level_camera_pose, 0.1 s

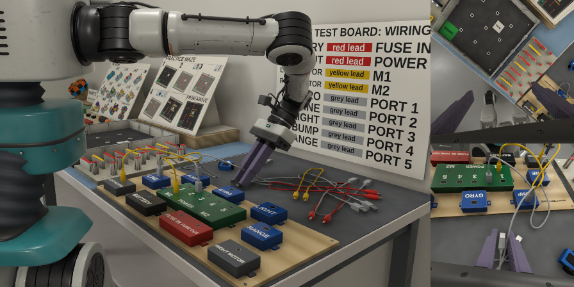R 67 343 961, -56 79 -25, -42 0 91, 21. L -353 33 1165, 0 100 0, 100 0 -4, 128. Base. Camera 364, 0 25 97, 100 0 0
R517586490444579475458500591021 L412508541500600500600500496128 B500500500

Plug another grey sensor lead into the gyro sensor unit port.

R520586492444579474458500591021
